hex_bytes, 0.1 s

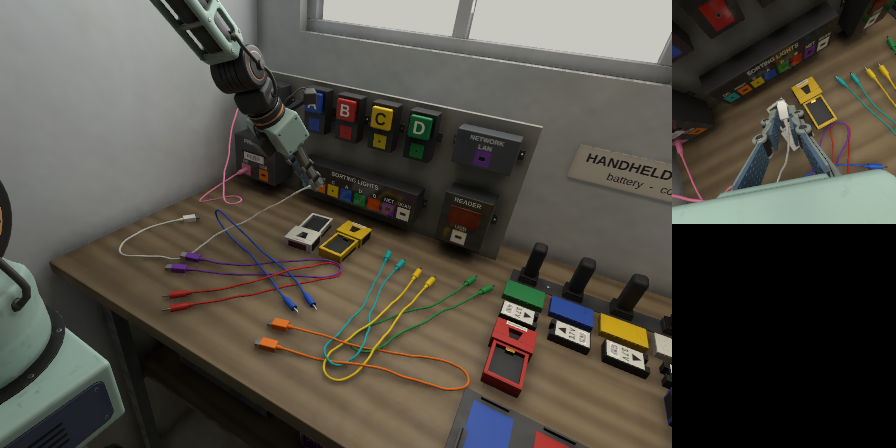R -27 355 767, 42 82 39, 68 0 -73, 16. Base. Camera 1307, 4 52 86, 100 -8 0

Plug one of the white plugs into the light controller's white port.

8378EE83483D7F5794FFF800800800
